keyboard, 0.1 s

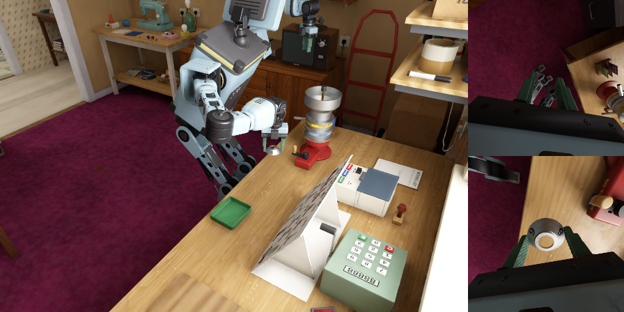R 147 834 1220, -1 100 -1, 100 1 -8, 65. L 377 585 1813, 0 100 0, 31 0 -95, 36. Base. Camera 1687, -2 58 81, 100 3 0

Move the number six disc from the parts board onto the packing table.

R> d3 f17 w11 q10 x9
